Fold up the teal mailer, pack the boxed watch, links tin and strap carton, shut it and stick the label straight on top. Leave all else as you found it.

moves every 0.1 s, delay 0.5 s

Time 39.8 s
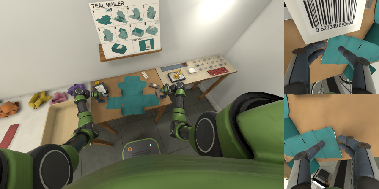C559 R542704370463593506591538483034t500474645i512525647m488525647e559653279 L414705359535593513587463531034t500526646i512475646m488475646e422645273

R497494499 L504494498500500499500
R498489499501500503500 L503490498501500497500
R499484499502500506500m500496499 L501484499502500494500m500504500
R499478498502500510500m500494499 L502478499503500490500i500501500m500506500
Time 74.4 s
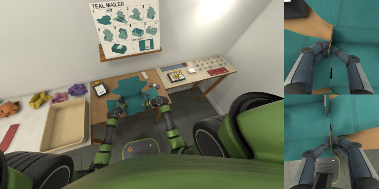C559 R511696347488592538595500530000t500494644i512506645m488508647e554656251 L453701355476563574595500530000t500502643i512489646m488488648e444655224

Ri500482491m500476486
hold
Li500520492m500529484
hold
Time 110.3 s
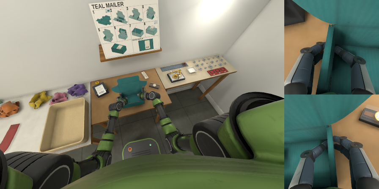C558 R500704379485573567598500522004t500490645i512510646m488510645e550656265 L448708367469567567594514530006t500514643i512490646m488492644e444656240

Lt500517503m500477505
Lt500518504m500480505
Lt500519504m500484503
Lt500520504i500499500m500490502
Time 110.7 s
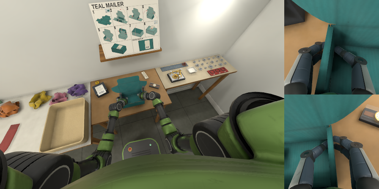C559 R500704379485573567598500522004t500490645i512510646m488510645e550656264 L448708368468566568594514531010t500516643i512487646m488491642e444656240

L499514497t500522504m500495501
L499507497t500523504m500507499
L499500497t500524504m500511498
L499491497t500523504m500510499
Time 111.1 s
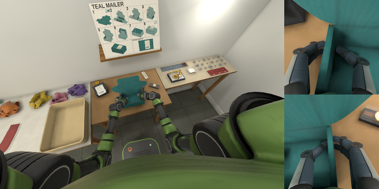C558 R500704379485573567598500522004t500490645i512510646m488511645e550656264 L448708368468566568594514531030t500520642i512476646m488470647e444656240

L499484497t500520503
L499484498t500510501
Lt500490500m500501500
L500495498t500481498
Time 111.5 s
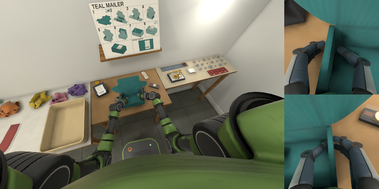C559 R500704379485573566598500522004t500490645i512510646m488511645e550656264 L448707367468566568594514532039t500528645i512475646m488469647e444656239

Lt500482498
hold
hold
hold
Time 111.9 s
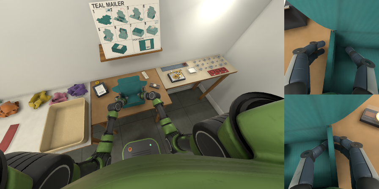C559 R500704379485573566598500522004t500490645i512510646m488511645e551656263 L449703366470565570595513529052t500544648i512475646m488474647e445656236

R500498499t500514494i500486494m500487494 L500498499t500504500i500495500m500496500
R500497499t500505498i500495498m500496498 L501497499t500512500i500487500m500488500
R500495499t500499500i500501500m500501500 L501495499t500514500i500485500m500486500
R500494499t500498500i500502500m500502500 L501494499i500489500
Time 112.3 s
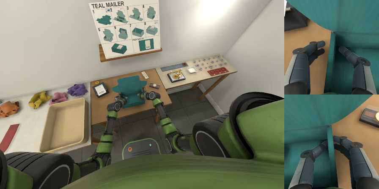C559 R500704379485573566598500522004t500490645i512510646m488511645e551656263 L448703366471565570595512528035t500527646i512475646m488474647e445656236

R500492499t500497500i500503500m500503500 L500492499
R501490498t500496500i500504500m500504500 L500489498
R502486493t500487500i500512500m500512501 L502479489
R504481487t500480500i500519500m500520501 L503469478
R505477483t500475500i500525500m500526500 L501459470500501502500
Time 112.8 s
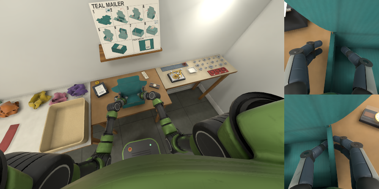C559 R500703379485573566598500522006t500488645i512511647m488512646e551656263 L449702366471565570595512528053t500536646i512466647m488466647e445656236

R507475482t500473500i500528500m500528500 L496456467500503505500
R509475484500501501500t500473500i500529500m500529500 L492462472499507510500
R512475487499502501500t500473500i500529500m500524500 L489472479499510515500
R519478494498504501500t500476500i500526500m500524500 L488480485498512518500
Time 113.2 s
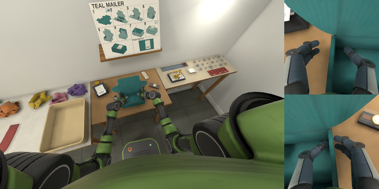C559 R501699378485573566598500522023t500479646i512519647m488520646e552656261 L449697364471565570595512528064t500541646i512460647m488460647e445656232

R525482500497506501500m500516499 L486485488498513519500
R530487506497507501500t500490499i500509499m500510499 L485487489497513519500
R532491510497508501500 L484488490497513519500
R533495513496508501500 L483489490497514519500
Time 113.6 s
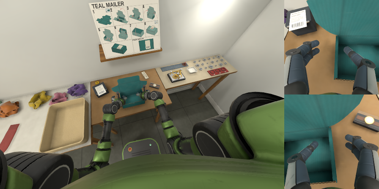C559 R503692373485573566598500521080t500451646i512547647m488549647e553656257 L448685355470564571595517525064t500541646i512460647m488460647e444656226

R533499515496508501500 L482490491497514519500
R533502516496509501500 L480492492497515518500
R532506516496509501500 L479493494497515518500
R530507518496509501500 L478494495497515518500
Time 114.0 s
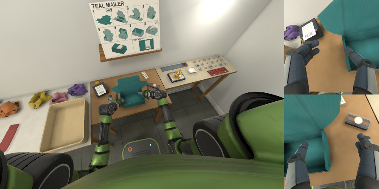C559 R512685372489575565599502515126t500426646i512574647m488573647e553656256 L443678350468559574591540508064t500541646i512460647m488460647e445655222

R528509520496509500500 L478495496496515518500
R526510522496510500500 L476496497496515517500
R523512524496511499500 L475497498496516517500
R519512527496511499500 L475497499495516516500
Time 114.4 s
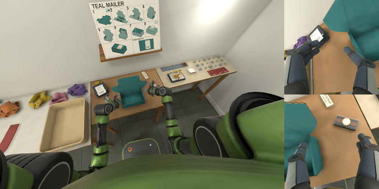C559 R523685378494578562600504505126t500424645i512574647m488574646e553656260 L436675348469554578580559491064t500541646i512460647m488460647e446655222

R514512529495512499500 L475498500495516516500
R507511532495512499500 L475499501495517516500
R501510533495512499500 L474500502495517516500
R495508532496511498500 L474501503494517515500
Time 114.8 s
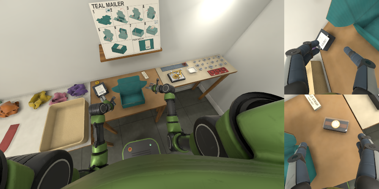C559 R533689385500581558600505493126t500424645i512574647m488574647e553656267 L429673347473551581563574475064t500541646i512460647m488460647e447655224

R492508529497510498500 L473501504494517515500
R492513522498507499500 L474501506494517514500
R494517514498504499500 L474501507494518514500
R498514506499502500500 L475502508493518514500
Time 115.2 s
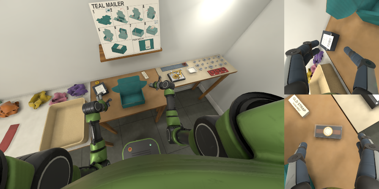C559 R537693395508585553598503479126t500424645i512574647m488574647e552654278 L420673347479551583541582460064t500541646i512460647m488460647e447656229

L475502509493518514500
L476503510493518513500
L477503511493518513500
L477503512493518513500
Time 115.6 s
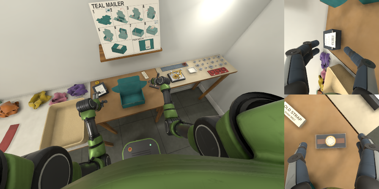C559 R535696404515586548595501470126t500424645i512574647m488574647e551652285 L412673348486554583520584449064t500541646i512460647m488460647e445656234

L479503512493517512500
L486502508495512509500
L493500504
R500499499
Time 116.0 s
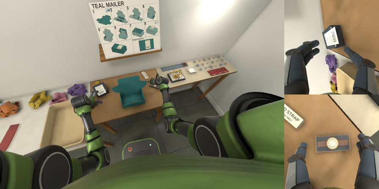C559 R535700406516587547595500468126t500424645i512574647m488574647e550651287 L404674352495559581495581441064t500541646i512460647m488460647e441656243

hold
hold
hold
hold
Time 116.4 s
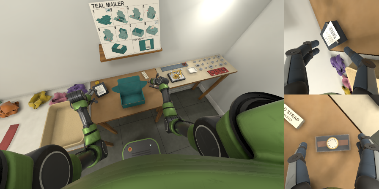C559 R535700406516587547595500468126t500424645i512574647m488574647e551651287 L397676356503565576472574438064t500541646i512460647m488460647e437655251

hold
R500499499
hold
hold
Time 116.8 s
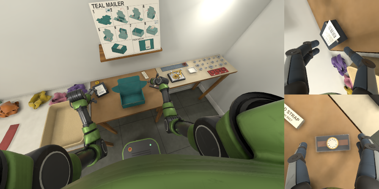C559 R535700406516587547595500468126t500424645i512574647m488574647e550651287 L397676356503565576470573438064t500541646i512460647m488460647e437654251

R500506499t500505500i500495500m500495500
R500513499500501500500
R500519499t500505500m500495500
R500519500t500505500i500496500m500496500
R501514499t500505500i500496500m500495500
Rt500505500i500496500m500496500
Rt500504500i500496500m500496500
R500500499t500504500i500496500m500496500
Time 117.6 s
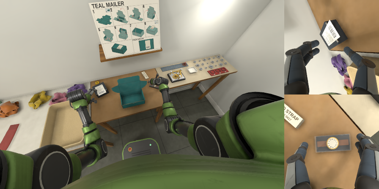C559 R535702406516587547595500468124t500428646i512570647m488570647e550651287 L397676356503565576470573438064t500541646i512460647m488460647e437654251

Rt500504500m500496500
Rt500499500i500500499m500495500
Rt500501500m500499500
R500499499t500505501i500497501m500497501
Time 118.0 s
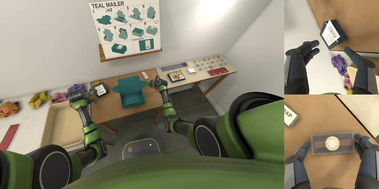C559 R535707406516587547594500467112t500435646i512565647m488564647e550651288 L397676356503565576470573438064t500541646i512460647m488460647e437654251

R500495499t500510501i500494501m500494501
R500490499t500510502i500493502m500492502
R500481500
R501473499t500509501i500491501m500490501
R501465499
R501462499i500492501m500491501
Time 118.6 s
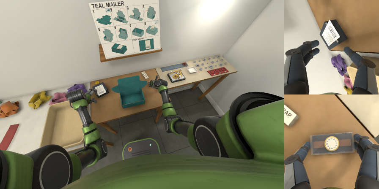C559 R535707406516587547594500467108t500438646i512563647m488562646e550651288 L397676356503565576470573438064t500541646i512460647m488460647e437654251

R500471499
hold
hold
hold
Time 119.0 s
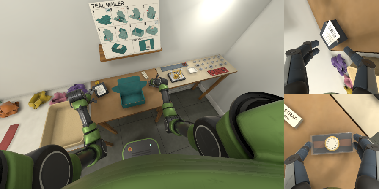C559 R535701405516587547594500467106t500439646i512562647m488562647e550651287 L397676356503565576470573438064t500541646i512460647m488460647e437654251

hold
R504487487500498500500
R507477473500495500500
R508474456500491500500
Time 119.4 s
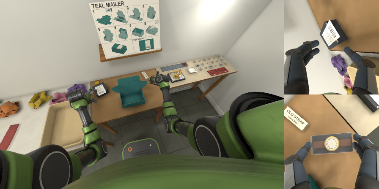C559 R535693405516587547594500467106t500439645i512561647m488561646e550651287 L397676356503565576470573438064t500541646i512460647m488460647e437654251

R505480444500487500500
R494485439500485500500
R481488439500484500500
R466490446499484500500
R454492453499484500500
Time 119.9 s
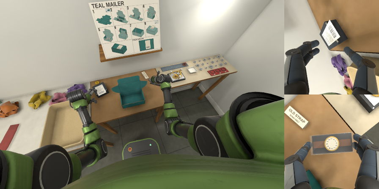C559 R536688400515587548596500470106t500439645i512561647m488561646e551652284 L397676356503565576470573438064t500541646i512460647m488460647e437654251

R445494462499485500500
R440495468500486500500
R438497473500487500500
R436497477500488500500
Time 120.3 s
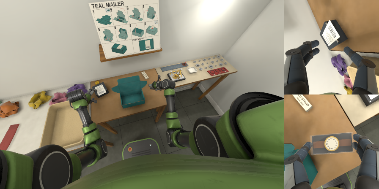C559 R531683379505587550599500489106t500439645i512561647m488561646e552656266 L396676356503565576470573438064t500541646i512460647m488460647e437654252

R435499480500488501500
R435500483500489501500
R438504486500489501500
R443509491500490501500
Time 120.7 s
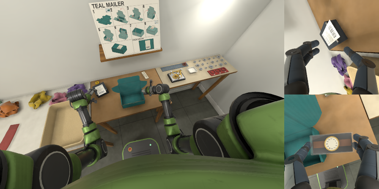C559 R514681368498587550600500504106t500439645i512561647m488561646e552656261 L397676356503565576470573438064t500541646i512460647m488460647e437654252

R458520500
R474530509500496501500
R487538514
R494542515
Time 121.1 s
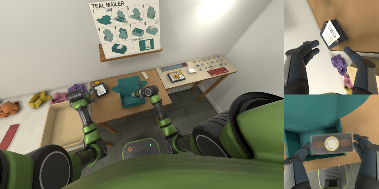C559 R489681361491587549598500519106t500439645i512561647m488561646e550656263 L397676356503565576470573438064t500541646i512460647m488460647e437654252

R497544515
R498542513
R499531508
R500518504
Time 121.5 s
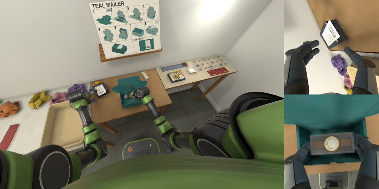C559 R478688362488587548597500525106t500439645i512561647m488561646e547655267 L397676356503565576470573438064t500541646i512460647m488460647e437654252

R500507501
hold
hold
hold
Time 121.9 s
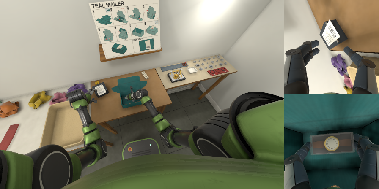C559 R476705368487587548597500525106t500439645i512561647m488561646e545655271 L397676356503565576470573438064t500541646i512460647m488460647e437654251

Rt500508501i500495501m500494501 L500501502498505504500
Rt500503500i500498500m500498500 L499502504497509508500
R501498499t500499500i500501500m500501500 L498503506496513511500
R501497499t500498500i500502500m500502500 L498504506495514511500
R501494499t500497500i500503500m500503500 L498503506494514511500
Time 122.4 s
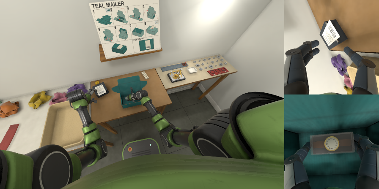C559 R476707368487587548597500525106t500439645i512561647m488561646e544655272 L397676356503565576470573438064t500541646i512460647m488460647e437654252

R501489497t500496500i500504500m500504500 L498503506494514511500
R503478490t500494500i500504500m500505500 L498503505494514511500
R505466482 L498503504493514511500
R509457478 L498503503493514511500
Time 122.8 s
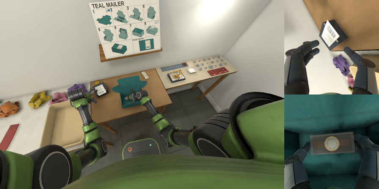C559 R476706368487587548597500525109t500437645i512563646m488563646e544655271 L396677357505568573458567439064t500541646i512460647m488460647e436654254

R514454480500500499500 L497502503493513511500
R524455489499499499500 L497502503493513511500
R534459500 L496502503492513511500
R544466513498498499500 L496502503491513511500
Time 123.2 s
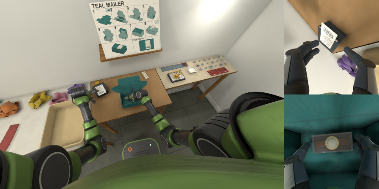C559 R476703367487587548597500525117t500433645i512567646m488567646e545655271 L395678359507574567442558443064t500541646i512460647m488460647e435653257

R550474521497498498500 L496502502491513511500
R554483527497498498500 L496500502491513511500
R556492529497497498500 L495500501491513510500
R557501529497497498500 L495500501491512510500
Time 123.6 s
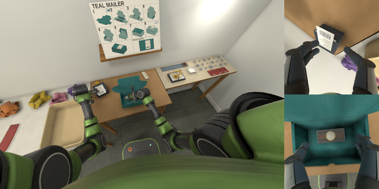C559 R482687361487587548597500526122t500430645i512568646m488569646e548656266 L394680361507581559425543450064t500541646i512460647m488460647e435652261

R556509530496497498500 L495499501491512510500
R553516530 L494499500490512510500
R551523531497498499500 L494498500490512510500
R548528531497498499500 L493497500489512511500
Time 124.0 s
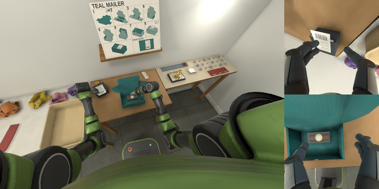C559 R499678368487588545596499528122t500430645i512568646m488569646e549655271 L392681361505587548413528459064t500541646i512460647m488460647e434651264

R545532531496498499500 L494497500490511510500
R541535532496498499500 L496497499493508507500
R537535530497498499500 L498499499
R526525521
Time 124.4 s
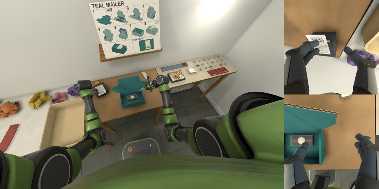C559 R517682379487590541595499532122t500430645i512568646m488569646e551653280 L390681362501593537405513470064t500541646i512460647m488460647e434650268

R513513510
R504503502500500500500 L500499498500500500500
hold
hold
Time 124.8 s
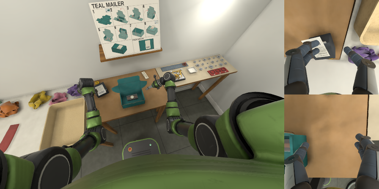C559 R531692388487592537594500534122t500430645i512568646m488569646e554651288 L388680361496596528402501480064t500541646i512460647m488460647e434649270

hold
B503500500
B511499500
B523498500
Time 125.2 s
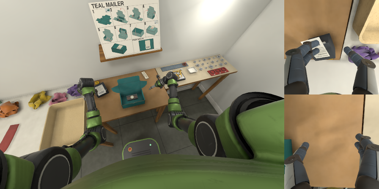C559 R537699394486593535594500535121t500430645i512568646m488569646e556648294 L388680361495596527402500481064t500541646i512460647m488460647e434649270

B534498500
B543497500
B548496500
B549496500
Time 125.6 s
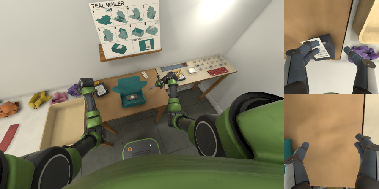C559 R537698394486593535594500535121t500430645i512568646m488569646e555648296 L388680362495596527402500481064t500541646i512460647m488460647e433649271

B546497500
B539498500
B530498500
B519499500
